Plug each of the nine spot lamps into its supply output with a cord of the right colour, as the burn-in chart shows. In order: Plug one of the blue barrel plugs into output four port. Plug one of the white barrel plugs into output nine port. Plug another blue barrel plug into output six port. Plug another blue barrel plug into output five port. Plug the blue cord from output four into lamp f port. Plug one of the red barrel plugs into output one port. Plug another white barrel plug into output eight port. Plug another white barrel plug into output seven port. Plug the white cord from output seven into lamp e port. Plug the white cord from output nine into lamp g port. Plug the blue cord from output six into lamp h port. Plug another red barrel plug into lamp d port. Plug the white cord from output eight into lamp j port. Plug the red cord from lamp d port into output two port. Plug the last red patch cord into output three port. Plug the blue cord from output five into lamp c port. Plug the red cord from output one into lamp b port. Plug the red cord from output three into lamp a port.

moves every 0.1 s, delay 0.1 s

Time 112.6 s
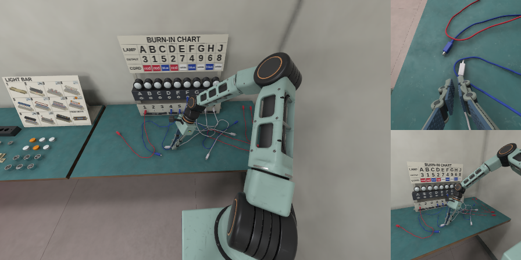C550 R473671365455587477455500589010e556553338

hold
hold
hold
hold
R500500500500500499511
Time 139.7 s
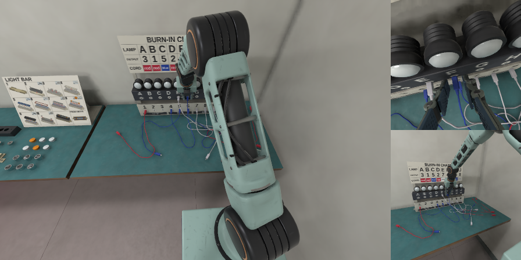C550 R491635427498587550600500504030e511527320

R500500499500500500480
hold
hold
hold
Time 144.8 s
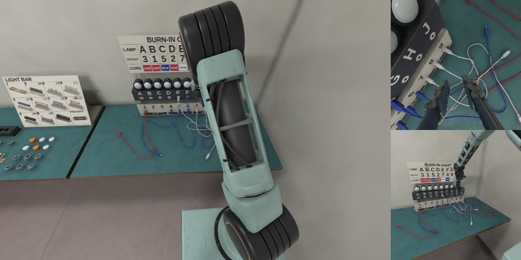C550 R521637407522595521567501426030e507526317

R533513487498528496500
R532513487499528495500
R532513487500528494500
R532513487500527493500
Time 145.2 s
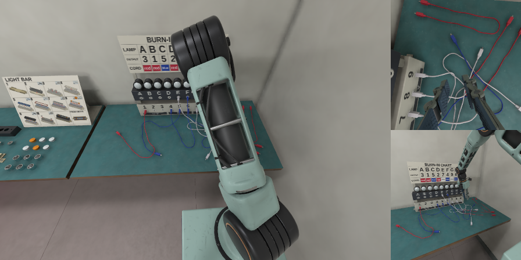C550 R535643401533594507530496405030e503533322

R532513487501526492500
R530512488502525492500
R528514489502522492500
R524517491502519492500
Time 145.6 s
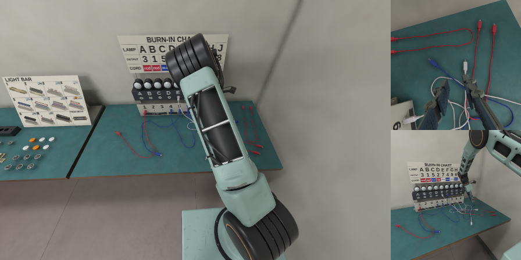C550 R548648396543590493492497400030e500542328

R519521492502515493500
R512524495501509496500
R506523498501504498500
R502520499
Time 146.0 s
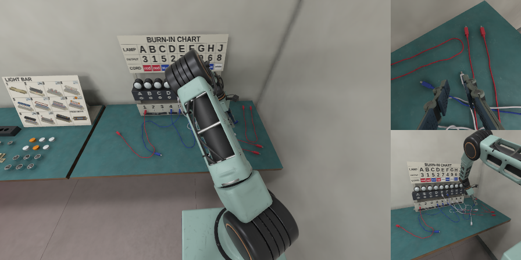C550 R555658393548587486472500404030e498551333

R500512499
R500505500500500500500
R500501500
hold
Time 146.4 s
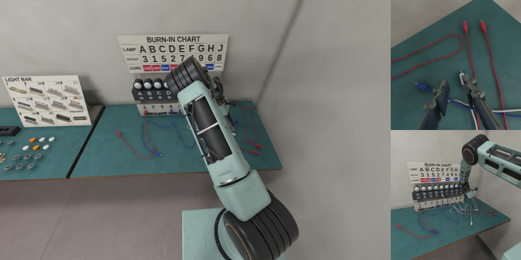C550 R555662393549586486472501404030e498553334

hold
R500501499
R501503498500500501500
R501504497500500502500
R502503497501499502500
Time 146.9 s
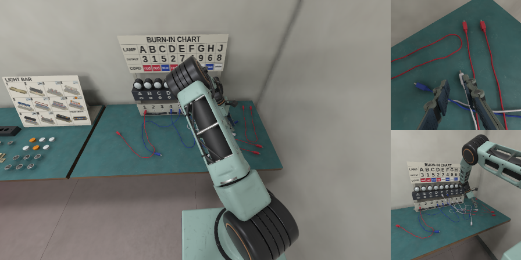C550 R556663392548587486472500404030e499553334

R501503497501499503500
R501503496
R502503495501500502500
R501503496501499503500
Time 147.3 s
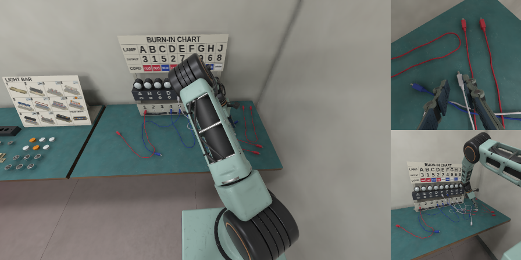C550 R556665391545588487473500404030e500551333

R502503495501499503500
R502503496501499503500
R502504496
R502504497500500501500
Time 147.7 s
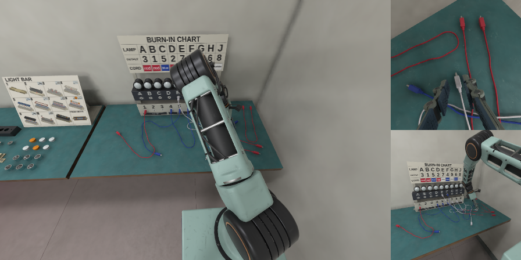C550 R557666389542590489474501403030e501549333

R501505498500500501500
R500505499
R500505500
R500505500
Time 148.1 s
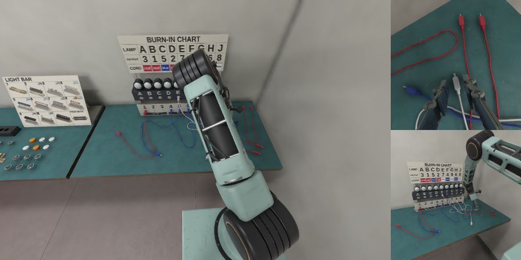C550 R557668388540591490474501403030e502549333

R500504500
R500504500
R500504500
R500503500
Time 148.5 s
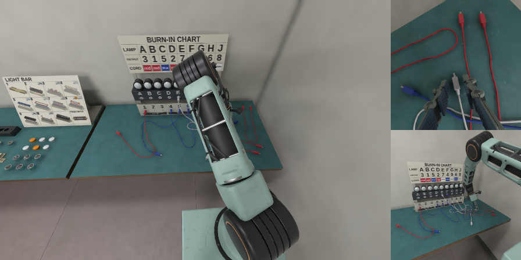C550 R558670388540591490474501403030e502550334

hold
hold
R500500500500500500480
hold
hold
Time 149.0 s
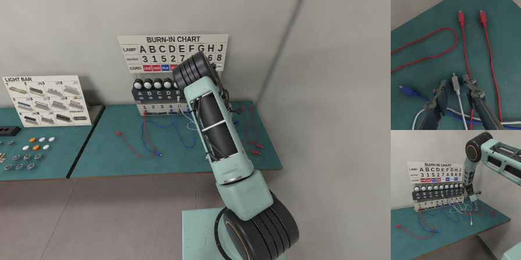C550 R558670388540591490474501403027e502550334

hold
hold
R500500500500500500497
hold
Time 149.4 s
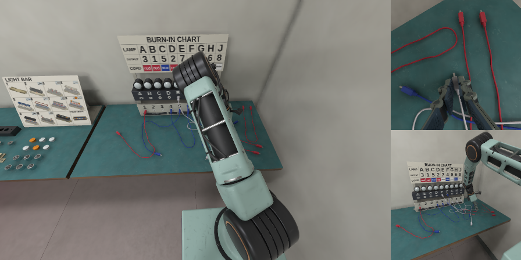C550 R558670388540591490474501403011e502550334

hold
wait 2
R499491500
R499481500500499501494
R495471502499495502494
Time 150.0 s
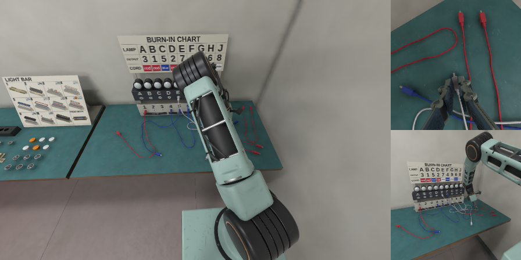C550 R557668388540591490474501403011e502548332

R491467505499490503494
R483471507499483505500
R477477509499478506500
R475482510499475506500
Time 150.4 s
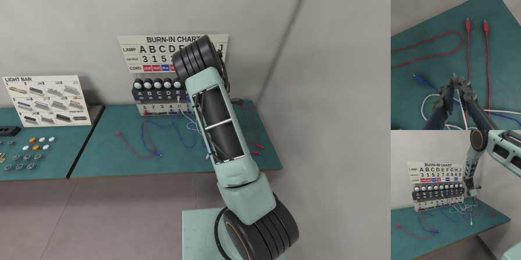C550 R552655391536593497493499400010e505536326

R473484511499473506500
R474485511501472506500
R474486511501473505500
R473485511502473504500
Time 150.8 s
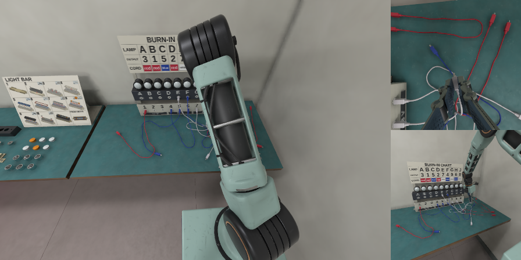C550 R541648395527596510534500406010e509527319

R473485511503473503500
R474485511503472502500
R474486511504472501500
R473487511505472500500
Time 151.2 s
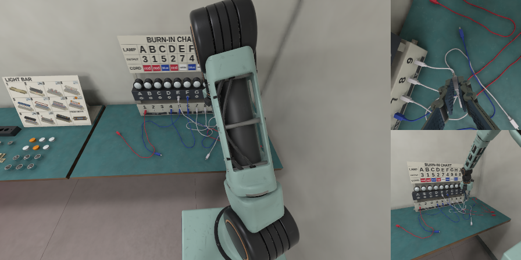C550 R531642399519596522565504424010e513522315

R473487510505473499500
R474487511506473498500
R473487511507473497500
R475487510507475496500
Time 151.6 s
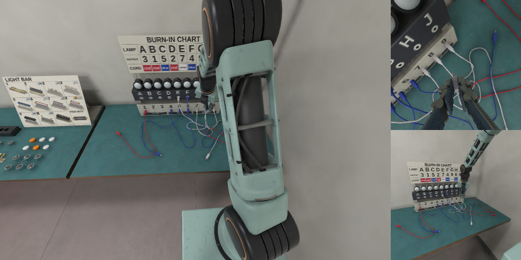C550 R519637404509593535590507457010e517518311

R476488511507477496500
R479492514506479496500
R481496519506482496500
R486501523504488498500
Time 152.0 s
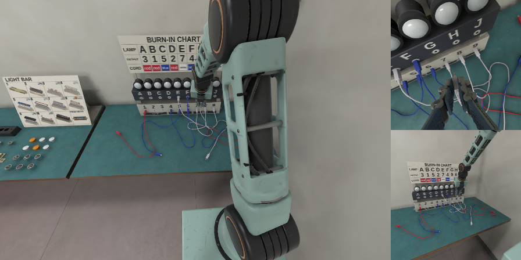C550 R508631411500588547600503495010e520517310

R492506524503494499500
R497507520
R498506515501499500500
R500503508
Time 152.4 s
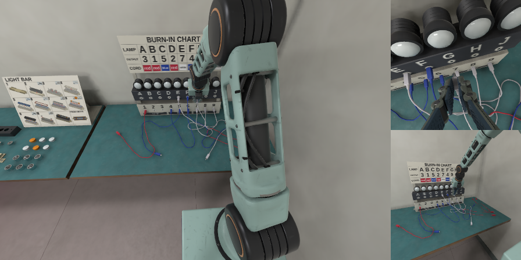C550 R505634420498587550600501503010e520521316

hold
hold
hold
R500500500
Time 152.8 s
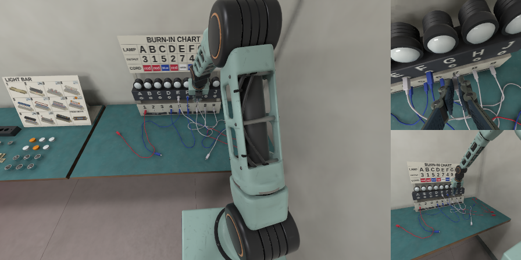C550 R505634421497586550600501504010e520522317

R500500502
R500500504500500499500
R500500505
R499500506
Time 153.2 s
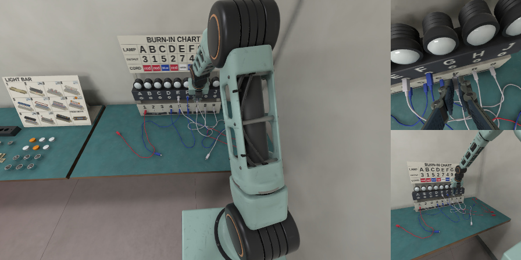C550 R505634422498586550600500504010e519523317

R500500505
R500500505
R500499505
R500500505
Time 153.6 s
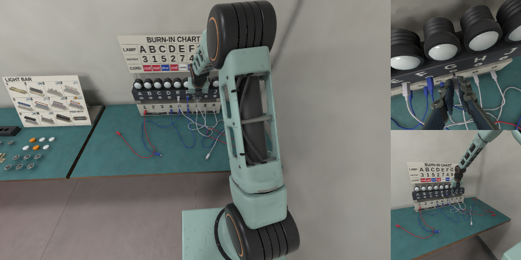C550 R505634425498586550600500504010e520524319

R500500504
R500500505
R499499506500500500500
R499499506
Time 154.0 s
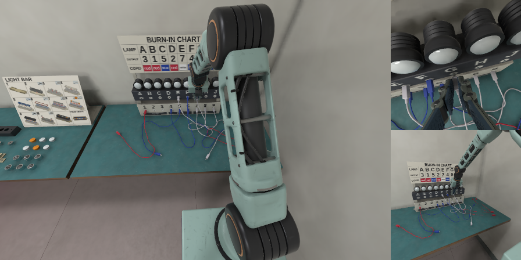C550 R505634426498587549600500504010e520525320

R499499507
R499500508
R499500509
R499500510
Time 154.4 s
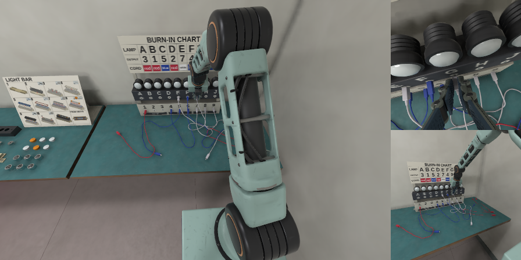C550 R505634427499587549600500504010e520526322

R499500511
R499500510
R499499510
R499499511
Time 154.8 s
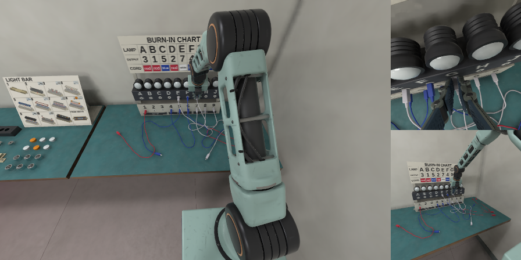C550 R505634428499588548600500504010e520527323

R500502502500500500500
R500501502501500500500
hold
R500500502501500500500
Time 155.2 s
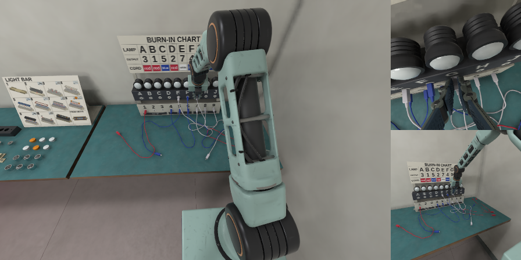C550 R505634428499587549600500504010e520526322

hold
hold
R500499501502500500500
R500499499
hold
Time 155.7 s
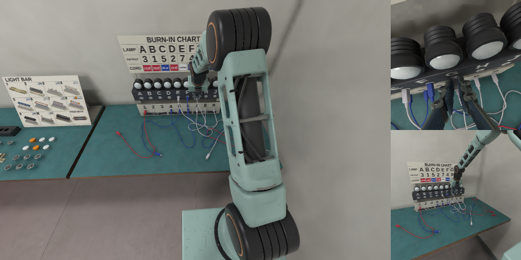C550 R505634428499587550600500504010e519526321

hold
hold
R500499499500500500519
hold
hold
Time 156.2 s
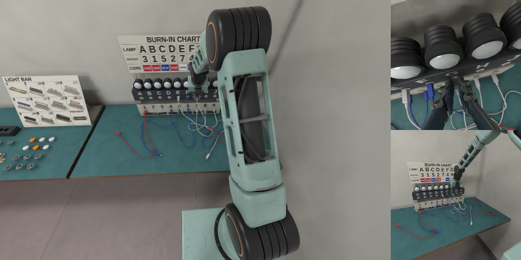C550 R505634427499586550600500504017e519525320

hold
hold
hold
R500496497
R500489492
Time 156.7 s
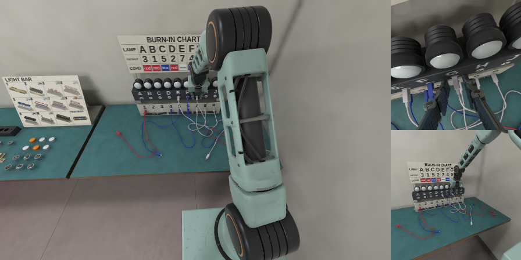C550 R505634427499587550600499504030e519525320

R506485485499503500500
R517486480498507501500
R530494481497513501500
R543508486497520501500
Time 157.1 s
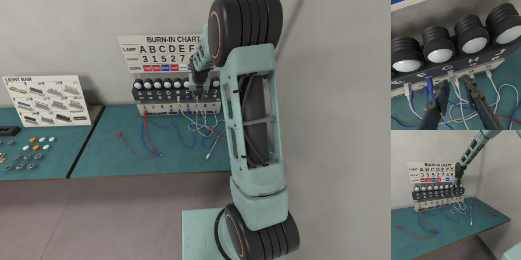C550 R510628420501587549600501496030e520519313

R549519489497524500500
R553523491497525500500
R554523492498525499500
R554524492499526499500
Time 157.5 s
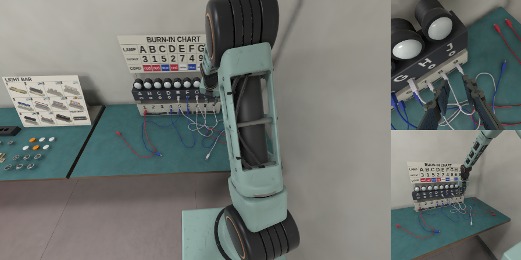C550 R532636416516589542592501462030e517523317

R552524492501525498500
R550523492502524497500
R544523493502521497500
R537525494502517498500
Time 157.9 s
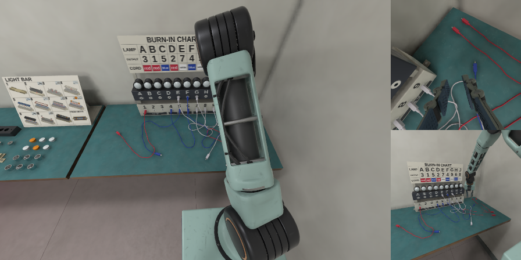C550 R554647412532588534573500431030e513531324

R526525496502512498500
R516526497502508498500
R507523499
R503519499
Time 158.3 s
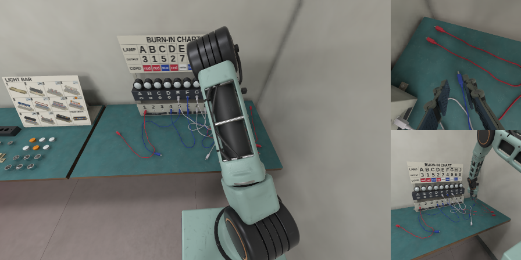C550 R563658410539587530560500420030e510539330

R501512499500500500500
R499505500
hold
hold
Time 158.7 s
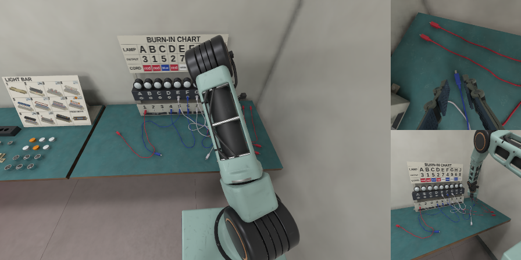C550 R564662410540587530560500420030e510541331

R500500500
R500501500
R501503500
R502505501
R502505501
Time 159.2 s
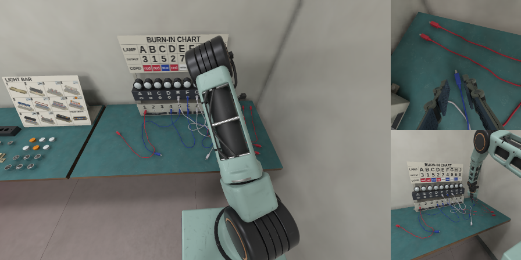C550 R564663411540587530560500420030e510541332

R502505501
R503505501
R504505501
R504504502
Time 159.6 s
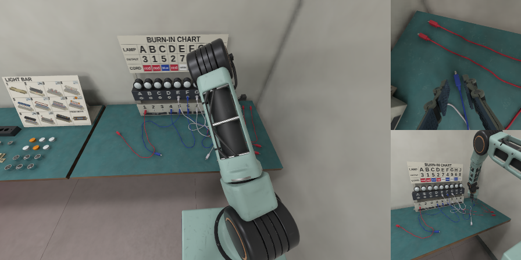C550 R565665411540587530560500420030e511543333

R503504502
R503505501
R502505501
R502505501
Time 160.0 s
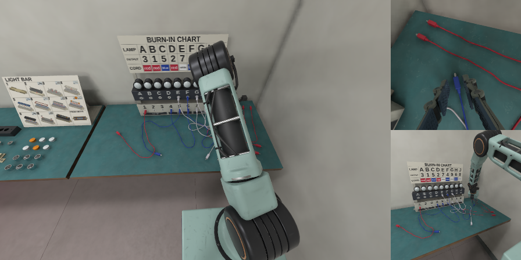C550 R567667412540587530560500420030e512545334

R501505500
R500505500
R500504500
R500505500
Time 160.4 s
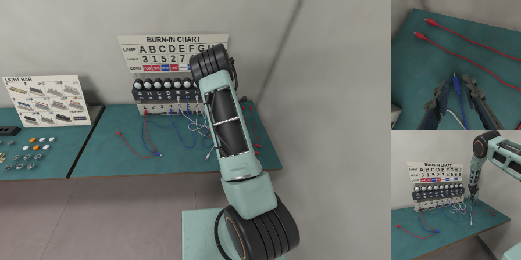C550 R567669412540587530560500420030e512546335

R500505500
R500504500
R500503500
R500503500
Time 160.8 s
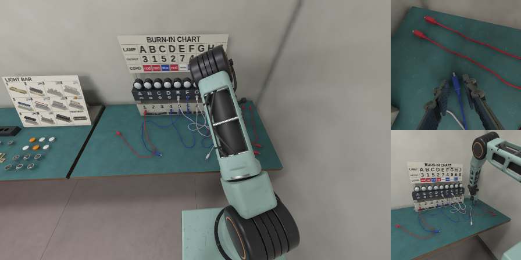C550 R567671412540587530560500420030e512548336

R500503500
R500500500
hold
hold
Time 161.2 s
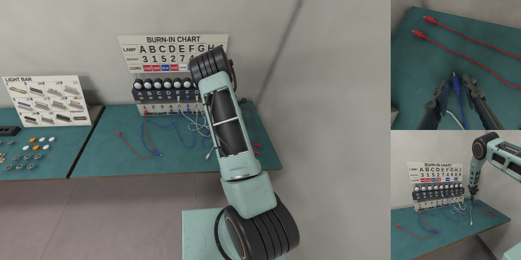C550 R567671412539587530560500420030e512548336

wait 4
R500499500500499500480
hold
R501500500500500500500
hold
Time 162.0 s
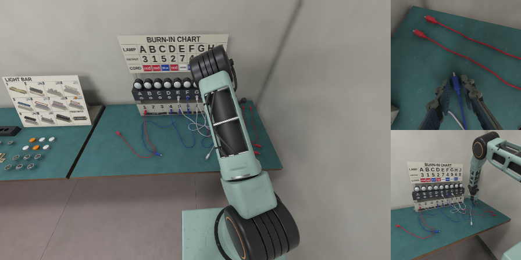C550 R567671412539587531561500421012e512547336

R500501500500500500497
hold
hold
R500492500
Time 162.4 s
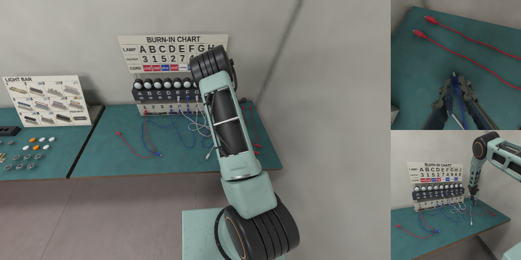C550 R567671412539587530561500421011e512547336

R499482500500500500494
R495472500500497500494
R488468500498493501494
R476467500497487502500
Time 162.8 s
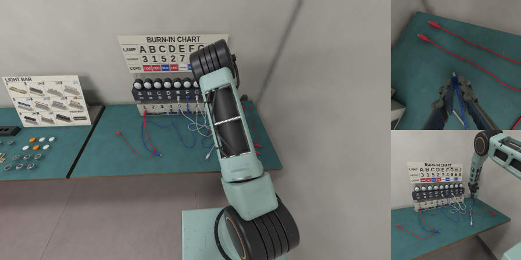C550 R565662412538587532564500423011e513539331

R466467499497481502500
R459469498498476502500
R455471499498474502500
R454473499499474502500
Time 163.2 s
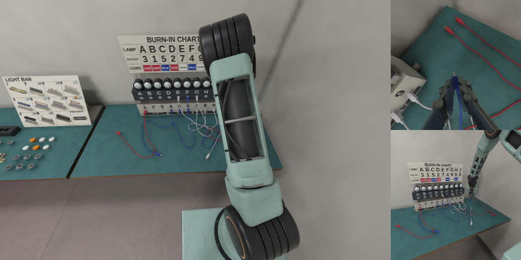C550 R550648411526589538584500445010e519525320

R454474499500473501500
R456475499501474501500
R460477501502477501500
R464482507503480501500
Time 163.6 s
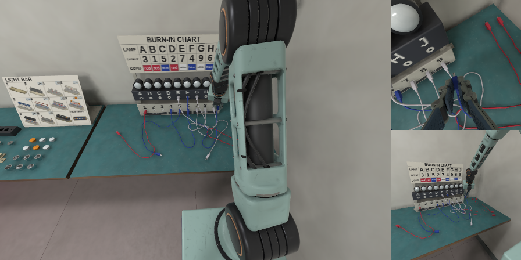C550 R531637411509589546598500481010e526517312

R470488512503483500500
R480496518502488500500
R488503521501494500500
R495506519
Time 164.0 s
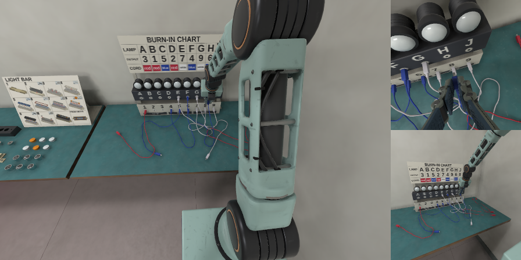C550 R520633417499587549600500503010e529519315

R498505514
R500503507
hold
hold
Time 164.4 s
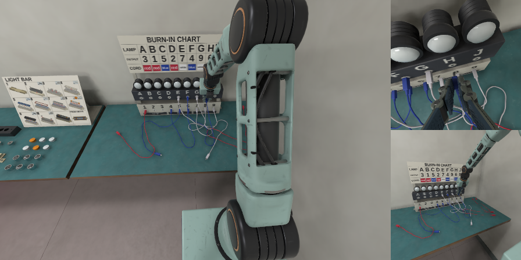C550 R519635422499587550600500503010e529521317

hold
R500500501500499500500
R500500503
R501500504
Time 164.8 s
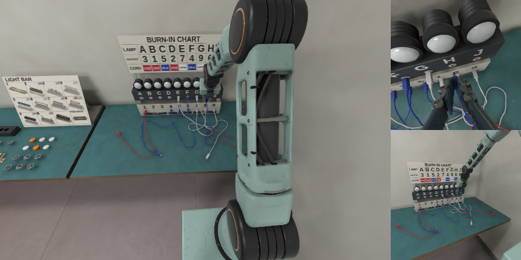C550 R519634422498587550600500504010e529522318

R501500505
R500500505
R500499506
R500499506501499500500
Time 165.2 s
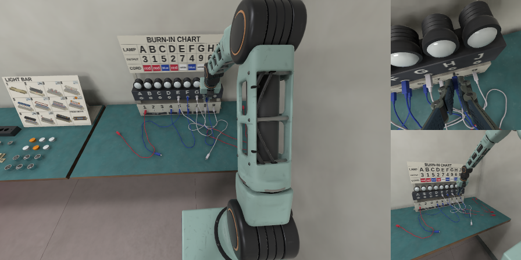C550 R519635424498587550600500504010e530523319

R500500505
R500500504
R499500505
R500499506
